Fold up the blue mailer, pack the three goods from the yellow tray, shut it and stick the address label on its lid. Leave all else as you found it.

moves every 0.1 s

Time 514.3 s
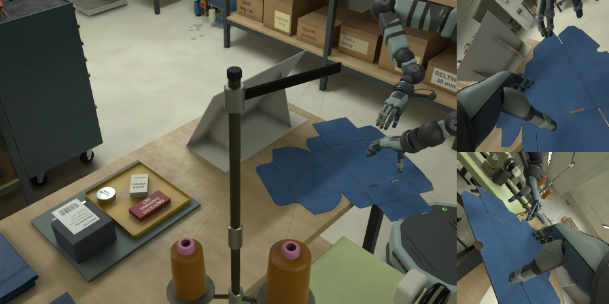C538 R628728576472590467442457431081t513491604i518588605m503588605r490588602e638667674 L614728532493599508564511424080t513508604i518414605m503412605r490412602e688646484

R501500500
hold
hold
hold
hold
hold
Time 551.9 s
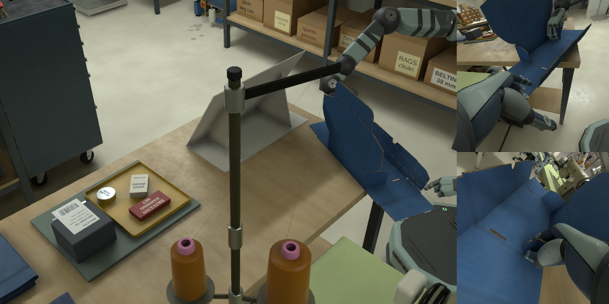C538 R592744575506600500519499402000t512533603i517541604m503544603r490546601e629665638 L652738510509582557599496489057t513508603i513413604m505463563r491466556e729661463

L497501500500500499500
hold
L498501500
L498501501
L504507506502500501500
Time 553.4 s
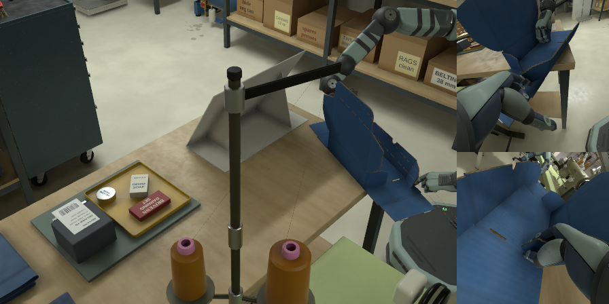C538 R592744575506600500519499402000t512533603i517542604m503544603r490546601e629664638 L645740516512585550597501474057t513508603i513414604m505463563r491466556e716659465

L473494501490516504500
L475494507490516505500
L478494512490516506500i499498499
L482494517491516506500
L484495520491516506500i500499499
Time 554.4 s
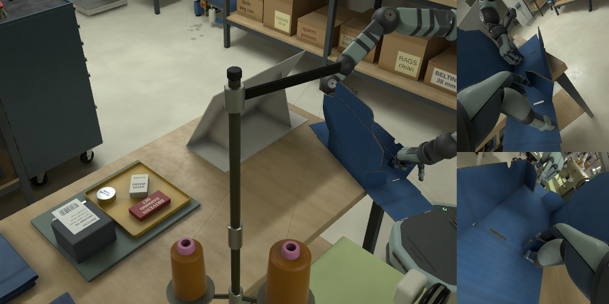C538 R592744575506600500519499402000t512533603i517542604m503544603r490546601e629664638 L631737532506599512566505425055t513508603i513418605m505463563r491466556e691648480

L508510513495510506500i501504501
L506508507497507504500i501504501
L502503502499503501500i501504501
L493497490502496497500i500504501
L485492478505490493500t500496501i500508502
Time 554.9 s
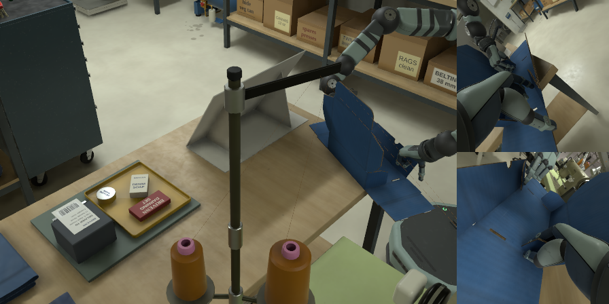C538 R592744575506600500519499402000t512533603i517542604m503544603r490546601e629664638 L633739534502600508560505420052t513508603i513423606m505463563r491466556e690647481

L486492468507486491500t500500501i500503501
L493495464507485491500t500497501i500497500
L494500459502489498500t500494498i500496495e517508486
L489504455497494506500t500493501i499496499r500500499
L489506460497497511500t500499500i500495499
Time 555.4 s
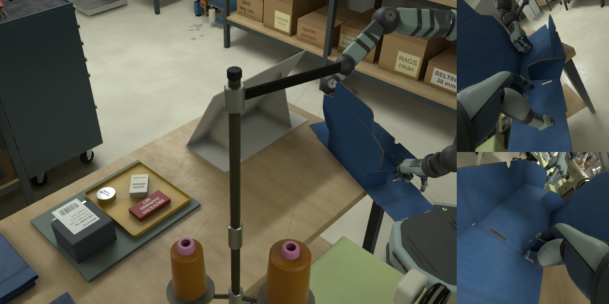C538 R592744575506600500519499402000t512533603i517542604m503544603r490546601e629665638 L628737515505599515575506434045t513502604i513423605m505463563r491466556e697651475

L491505471501498512500t500498497i500499496
L494504478504498511500t500496494i500503494
L494504480505498511500t500495493i500504493
L494504479505498511500t500496494i500503494
L494504480505498511500t500495493i500504494
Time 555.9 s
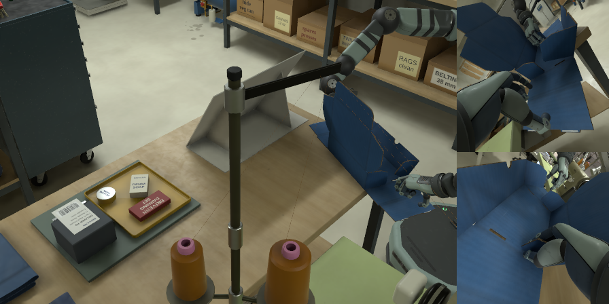C538 R592744575506600500519499402000t512533603i517542604m503544603r490546601e629665638 L624739502484597520574525438038t513496597i513426598m505463563r491466555e705658469

L494504480504498511500t500495494i500504494
L494505480505498511500t500495495i500504495
L496509485507499512500t500497498i500501499
L498515492509499513500t500496500i500504499m500500499
L499513497507500509500t500499500i500502500
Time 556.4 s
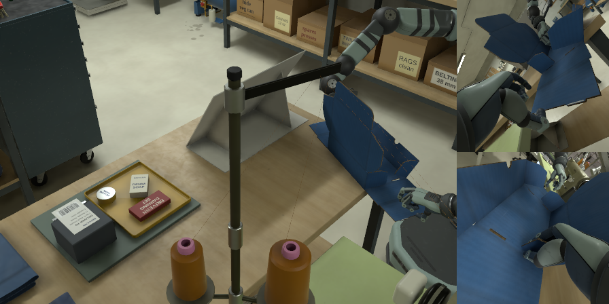C538 R592744575506600500519499402000t512533603i517542604m503544603r490546601e629665639 L622742493464588530568547444029t513489591i513431592m505463563r491466555e709670466

L499507499503500504500i500501499
L498501501
hold
hold
Lm500500501
L498503501
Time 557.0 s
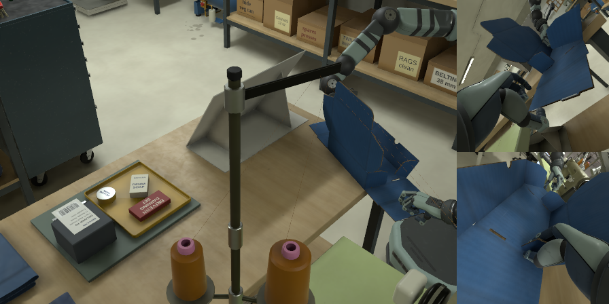C538 R592744575506600500519499402000t512533603i517542604m503544603r490546601e629665638 L622744493461586533566551445028t513489591i513432591m505463562r491466555e709673466

L498508501
L498512501
L498514500
L497512504
L494506512
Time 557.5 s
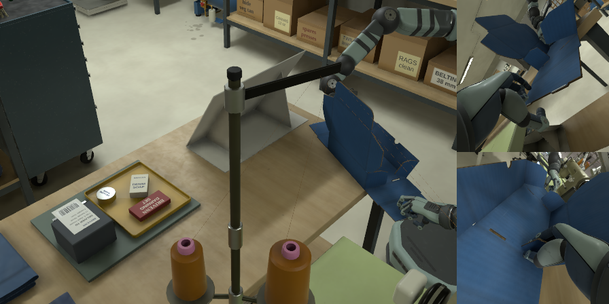C538 R592744575506600500519499402000t512533603i517541604m503544603r490546601e629665638 L622749493461586533566551445028t513489591i513432591m505463563r491466555e707677467

L492497515
L494485510499500499500
L496477505499500498500
L497474503498500497500
L496474505497500496500t499500499
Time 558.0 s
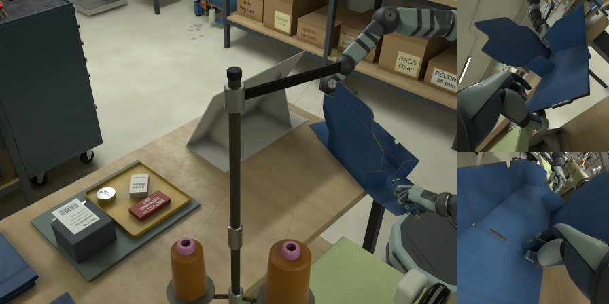C538 R592744575506600500519499402000t512533603i517541604m503544603r490546601e629665638 L620741498462587532567549445028t513489591i513432591m505463563r491466555e707670467

L495472508e508479499
L494471512497500497500e506480500
L492471515496500494500
L490472519494500492500
L487474524493500491500
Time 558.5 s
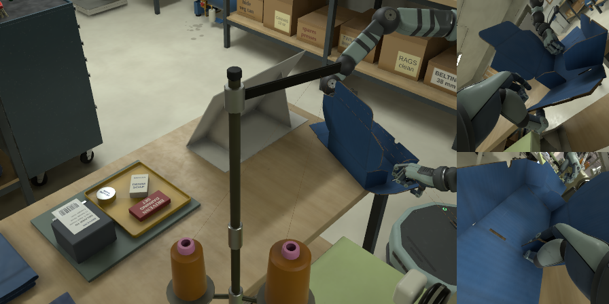C538 R592744575506600500519499402000t512533603i517541603m503544603r490546601e629665639 L618728503469591527570541442028t512489590i513432591m505463563r491466555e708658468

L486477528492500491500t501500500
L485480531492500490500
L484484534492500490500
L483489535492500490500
L488494523494499492500
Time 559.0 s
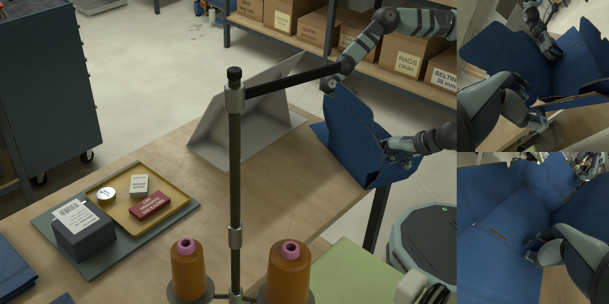C538 R592744575506600500519499402000t512533603i517541603m503544603r490546601e629664638 L612717520486598512576518437028t513489590i513432591m505463563r491466555e696643479

L500499492497497495500
L511503464502494498500
L516506452507491498500e529514475
L518506455510489497500t501503501i500497501
L521503463511487496500t500503501
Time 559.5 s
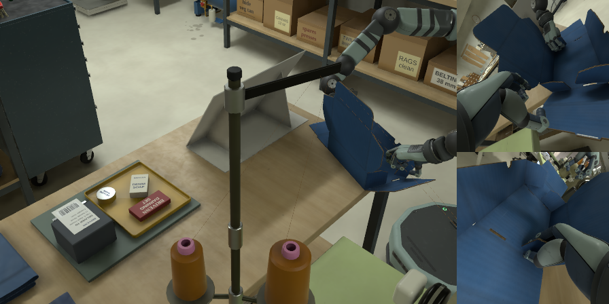C538 R592744575506600501519499402000t512533603i517541603m503544603r490546601e629664638 L617718505491598516584517448029t513490591i513432591m505463563r491466555e704645474

L525499471511487496500
L526497474511487495500t500503503i500497503
L526499476512487495500t500503503
L524502481512487495500t500504505i500496505
L521506488512487496500t499501502i500499502
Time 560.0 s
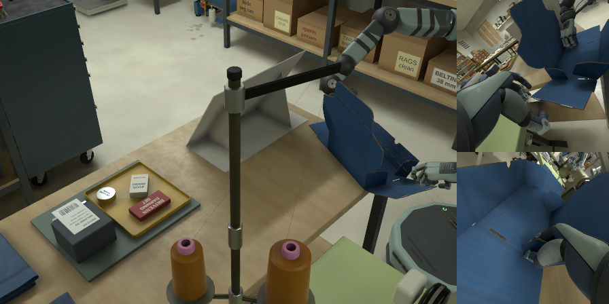C538 R592744575506600500519499402000t512533603i517542603m503544603r490546601e629664638 L631717492492594534595518473037t513495595i513426596m505463563r491466555e722651466

L518511495511487497500t500503504i500497504
L517514500512487497500t500502503
L517515502512487497500t500503505i500496505
L516515501512487497500t500502502i500499502
L516515501512487498500t500504504i500497504
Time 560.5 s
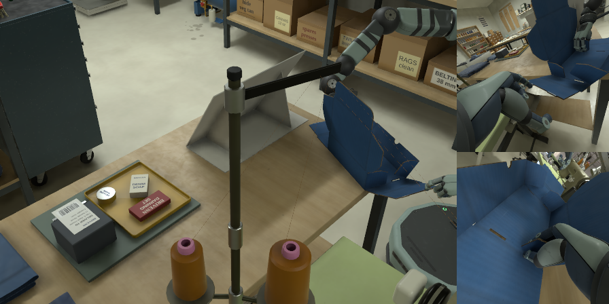C538 R592744575506600500519499402000t512533603i517542604m503544603r490546601e629664638 L641723491487585551599516500044t513499601i513421602m505463563r491466555e736662463

L513513501510489498500
L507508501
L501503501501498499500
hold
hold
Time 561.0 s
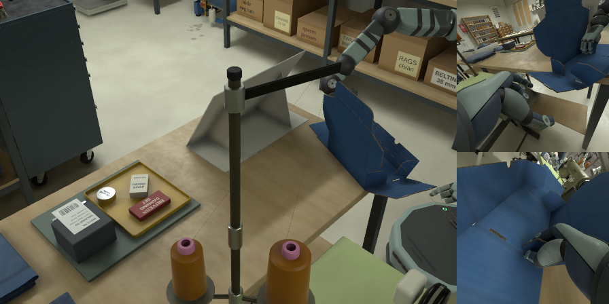C538 R592744575506600500519499402000t512533603i517542604m503544603r490546601e629664638 L645726491482580557598514511048t513502604i513419604m505463563r491466555e743668462

hold
Lt500502500i501498500m500500506r500500503
Lt500505501i503495501m499492525r500501516
Lt500507500i504495500m498469538r498483540
Lt500506499i504495499m499450532r498454543
Lm500462517r498450528
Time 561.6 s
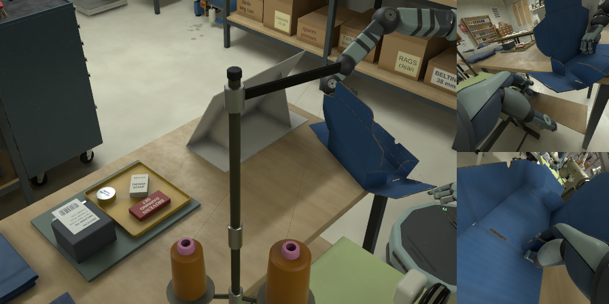C538 R592744575506600500519499402000t512533603i517542604m503544603r490546601e629664638 L645726491482580557598514511076t513509603i517415605m503426605r489438602e743668462

Lm500478503r500465507
Lm500490500r500482498
Lr500490498
hold
hold
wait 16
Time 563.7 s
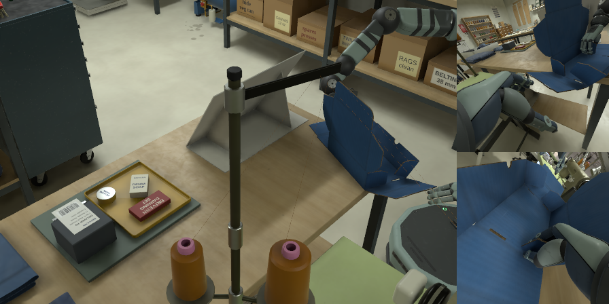C538 R592744575506600500519499402000t512533603i517542604m503544603r490546601e629664638 L645726491482580557598514511080t513510603i518414605m503411606r489410602e743668462

hold
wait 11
L497512505506499494500t500498501i500499500m500502500r500502500
L497524510511498488500t500499501m500501500
L496530512513497485500r500501500
L496527512512496487500
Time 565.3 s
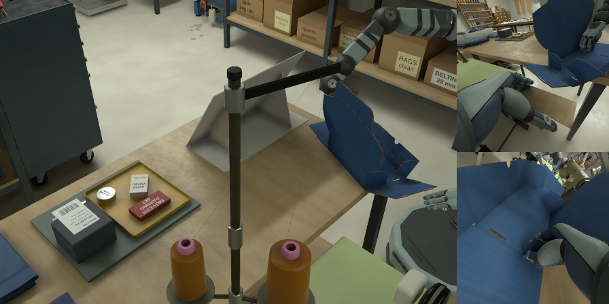C538 R592744575506600500519499402000t512533603i517542604m503544603r490546601e629664638 L644733495491575566599499514080t513509604i518412605m503412606r489412602e734664462

L496517515508495496500
L495506518503495506500
L494498520499495514500
L493494521497495518500
L494493522497495519500
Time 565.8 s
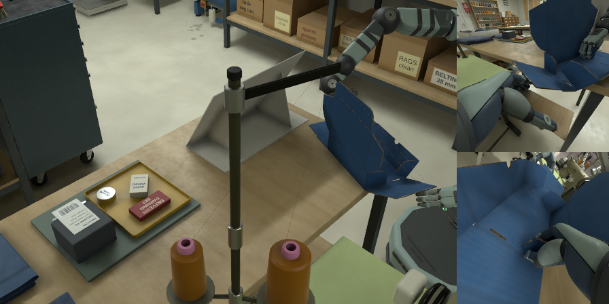C538 R592744575506600500519499402000t512533603i517542604m503544603r490546601e629664638 L642736504478569569597509522080t513509604i518412605m503412606r489411602e733668462

L495493522497496519500
L495494521497497519500
L494494522497496519500
L493495525497492517500
L493495528498487514500
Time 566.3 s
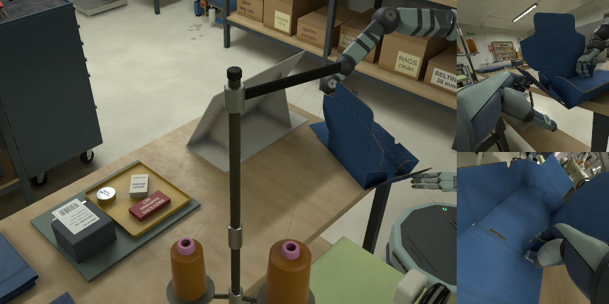C538 R592744575506600500519499402000t512533603i517542603m503544603r490546601e629664638 L639732515450560562586541529080t513509604i517412605m503412606r489411602e728674462

L493496528498485512500i501500500
L492497528498484511500
L492497526497482508500e464552519
L492497523497482504500e474558524
L490497516500486500500e484544520
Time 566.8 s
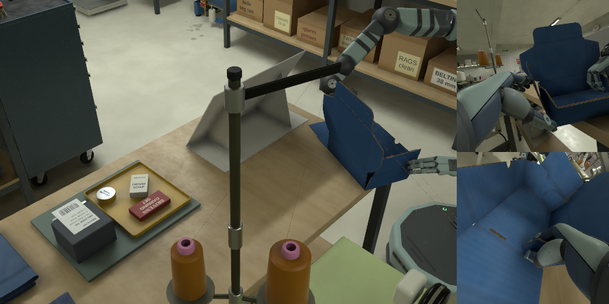C538 R592744575506600500519499402000t512533603i517542604m503544603r490546601e629665638 L636730527426553541567555551080t513509604i517411604m503412606r489411602e710695470

L486496510502491497500t500499501i501503501m500502500r500502500e490524513
L484495504502496496500i501503501e496506505
L486496501500500497500t500496501i501504501m500501500e500496499
L489497500t501500500m500503499r500503500e502495497
L492498501498501501500t500493502i500504501m500501500r500506500e503500498
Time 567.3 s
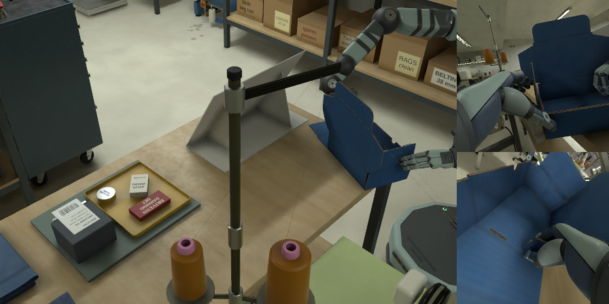C538 R592744575506600500519499402000t512533603i517542603m503544603r490546601e629664638 L631728529425556536565551556080t512508604i518416606m503414605r489414602e708700472

L494499502497502502500t500493502e503502500
L494499501496502503500t500492502i500503501m500501501r500504500e503503500
L494499501496502504500i500503500m500502500
L494500501496502504500
L495500501
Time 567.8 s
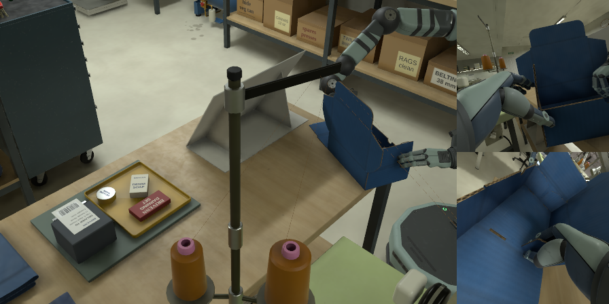C538 R592744575506600500519499402000t512533603i517542603m503544603r490546601e629665638 L629727530423553535564558551071t512503605i517421606m503416606r489420602e709701473

Lt501496501m500501500r500501500
Lt501495501i501501500
Lr500501500
L496500501500501500500r500501500
L492500500500508498500
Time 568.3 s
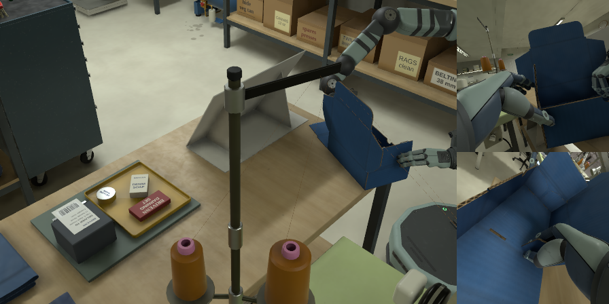C538 R591744575506600500519499402000t512533603i517541603m503544603r490546601e629665638 L628727530423553535564559550069t512501606i517421606m503417606r490421602e709701472

L489500499500514496500
R502521504 L489500498499514493500t500498500i501499500r500499500
L491501500498512492500t500503499i501495500r500495500
Ri499486492r500497499 L491501503494511490500i501495499
L492502506490511489500t500503499r500498500
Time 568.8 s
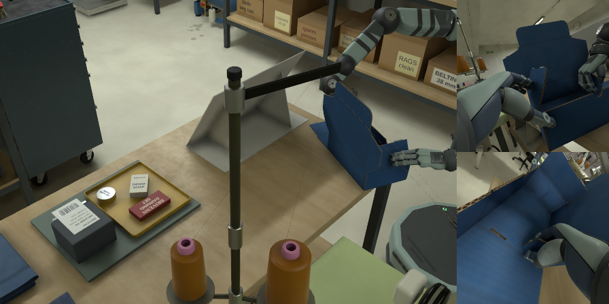C538 R591744574506600500519499402000t512533603i517542603m503544603r489546601e629665638 L625727530438562548578553532075t513505605i517417606m503417606r490417602e713686466

L493502507486509488500t500494501i501504500m500501500r500504500
L494503508485507487500t500491502i501505501m500502500r500501500
L494504508484506486500t500491501i501506501m500503500r500505500
Re499511498 L494504507484505486500t500492501e481475506
L494504506483504486500t500492501
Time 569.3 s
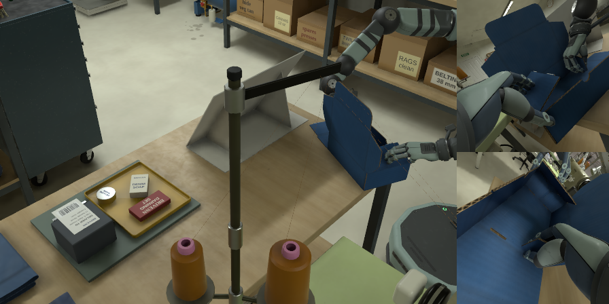C538 R591744574506600500519499402000t512533603i517542603m503544603r489546601e629665638 L624728533457582538590542512070t513502605i518421606m503418605r490421602e708672467

L495505506483504486500t500490501i500504500m501504500r500502500
L494505505484504486500t500489500
L494506504485503486500i500503500
L495506503487504487500t500494500i500499500m500502500r500500501
L497506501489505490500t499500500i500496500m500499500r500498501
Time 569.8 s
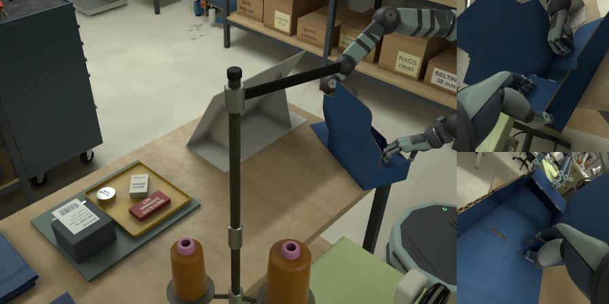C538 R591744575506600500519499402000t512533603i517542603m503544603r489546601e629665638 L623730535480597513598521496063t514499605i518425606m503422605r489422602e694659475

L499507499492506493500t499507499i500490499m500494500r500493500
L501507497494507495500t499503499i500495499m500498500r500498500
L502507496495508496500t499506499i500495499m500496500r500496500
L502506496496509497500t499503500i500498500
L500507495498513497500t499505499i500496500m500495500r500495500
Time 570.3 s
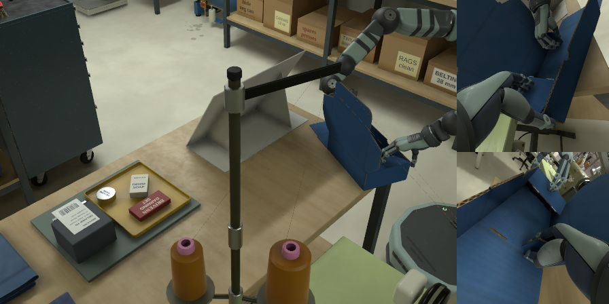C538 R591744575506600500519499402000t512533603i517542603m503544603r489546601e629665638 L624731534487599504597513481077t513506604i518416605m503416605r490415602e692656477

L497509493499517497500t500500501i500500501m500499500r500499500
L494509492500518498500t500500501i500499500m500499500r500499500e508512492
L494508493500516498500t500496501i500503500m500502501r500502501
L494508495500514498500t500495501i500501500r500505501
L494508496500512498500t500487502i500505501m500505501r500508500
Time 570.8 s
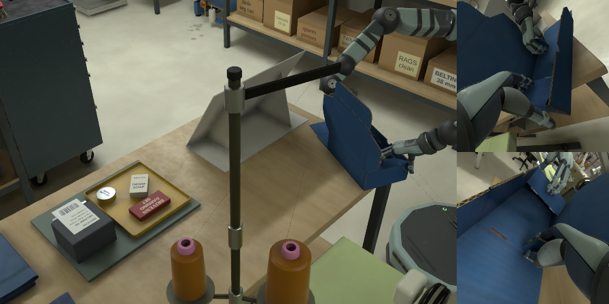C538 R591744575506600500519499402000t512533603i517542603m503544603r489546601e629665638 L623733531490599506588512454077t512505605i518417605m504414605r490413602e696659474

L494508497500511498500t501476502i499511503m500509501
L494508497499510498500t501474500i499514502m500509500
L494507497499510498500t501479498i499512501m500507500r499506501
L494507497499511498500t501494499i500504500m500503500
L493506497500512498500t502483493i500515495m500517498r500504501
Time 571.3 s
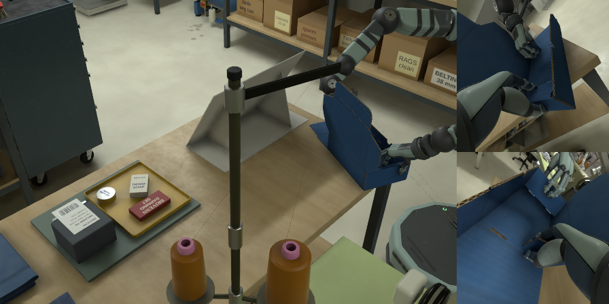C538 R591744575506600500519499402000t512533603i517542603m503544603r489546601e629665638 L620735530492599507578511438042t513481606i517431608m504423606r490421602e694660475

L493507497500514499500t501487496i500510498m500512499
L492508498500515499500t500497500i500501500m500501500r500499500
L491508499500516500500t499496502i500498501m500498500r500504499
L491508499500516500500t499497502m500497501
L492509498500516500500t500498499i500485498m500502500r500501500
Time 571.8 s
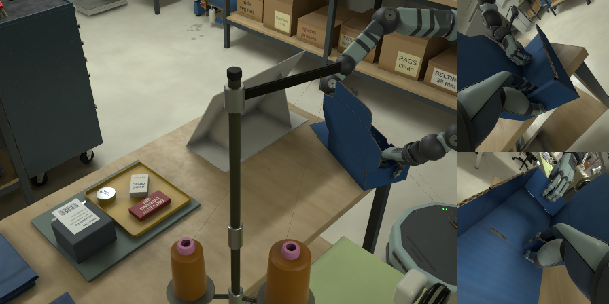C538 R591744575506600500519499402000t512533603i517542603m503544603r489546601e629665638 L617737529494599509561511421035t512479606i517434608m504430605r490425602e689661478

L492509498499515499500t501493498i501490499m499500500r500501500
L493509499497512498500t501505497i500508497m500508500r500510500
L495511500495508497500t500493498i500499500m500502500r500502500
L496512500493504496500t501482495m500503499
L498509499t502469490i500500501m500504499
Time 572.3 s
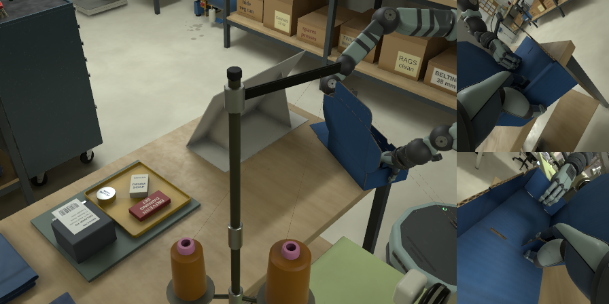C538 R591744575506600500519499402000t512533603i517542603m503544603r489546601e629665638 L615741528499600504543504410036t513477605i518425607m504431605r490429602e682661485

Lt505461481i499515500m500510498
L499503501t504464481i499516499m500511498
Lt504469483m500511497
L497502504t504470484m500512497
L497501504t504471484
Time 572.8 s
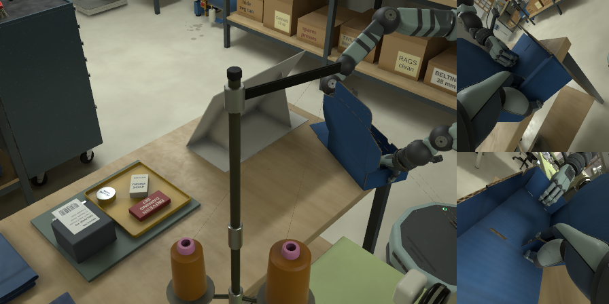C538 R591744574506600501519500402000t512533603i517542603m503544603r489546601e629665638 L616742526500600502543502410022t513468603i517434607m503433604r490428602e682661485

L497501503502500501500
L498501502504500502500
L498501502507500504500
L498500502509500505500t504473486
L498499502511500505500t503475486
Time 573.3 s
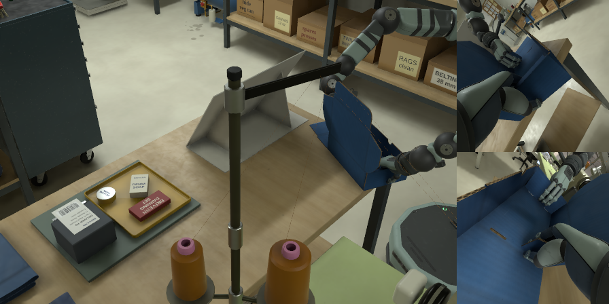C538 R591744574506600501519500402000t512533603i517542603m503544603r489546601e629665638 L616742525496599510543511410017t513465602i517435607m503434604r490428602e685663481

L498499502512500505500t503476487
L498500503514500507500t503470485i500514496m500518495r500502500e514522486
L498500503516500508500r500505500
L498499503512500506500i500511496r500508500
L497500504t505468482i500506498m501512496
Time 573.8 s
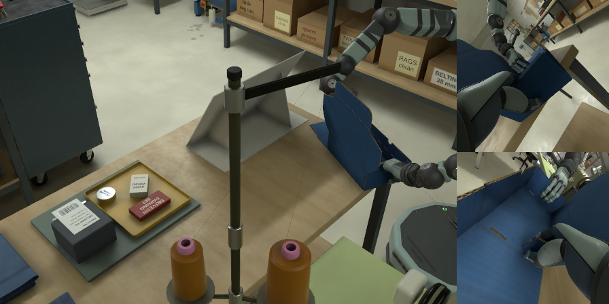C538 R591744575506600501519500402000t512533603i517542603m503544603r489546601e629664639 L616742525486594531541533415011t512464604i517441605m503441604r490433602e691672476

Lt505467481
Lr500505499
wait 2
L497503504
L497505504
L497508504
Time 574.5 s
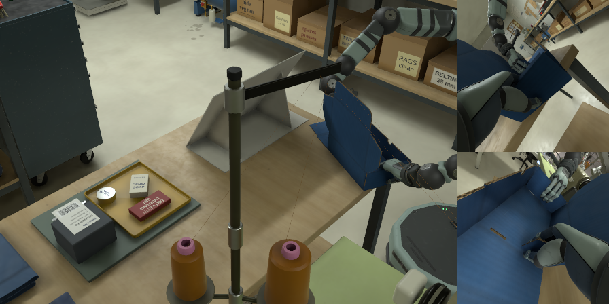C538 R591744575506600501519499402000t512533603i517542603m503544603r489546601e629665638 L616742525486594530541533415010t512464604i517441604m503440605r490437601e691672476

L497511504
L497514504t506465478i500507499m500509497r500504500
L498516504
R502521504 L498518504
R502522504 L498520504
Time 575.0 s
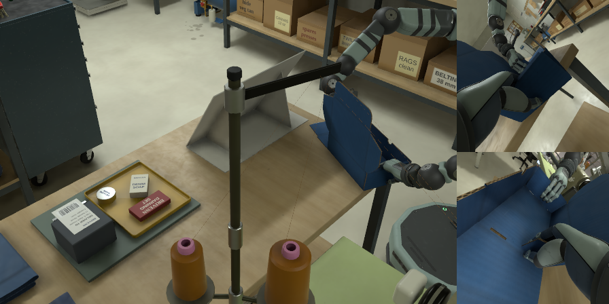C538 R591744575505600500519499402000t512533603i517542603m503544603r489546601e629665638 L616742525485594530540534415011t513464604i517440604m503440605r490437602e691673476

L498520504t502481491i500504499m500505498r500502500
Lt500499500i500501500m500501500r500500499
R502523504 L498520504503500499500t500501500i500499500m500499500r500499500
hold
hold
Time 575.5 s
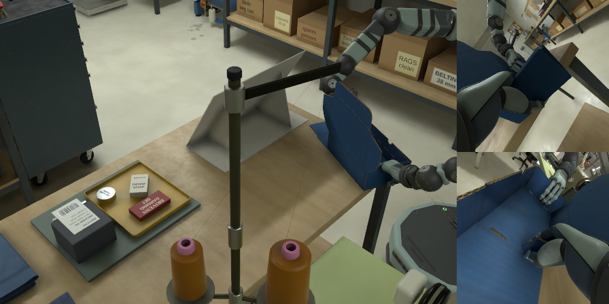C538 R591744575505600500519499402000t512533603i517542603m503544603r489546601e629665638 L615744526484594531539535415020t511472605i517438604m503440605r490435601e690674476

Li500501500m500501500
Lt502491498
Lt502490497m500502500
Lt502488497r500502500
L498498499500500498500t502490497i500499500m500499500r500499500
L499492499499500497500t503489496
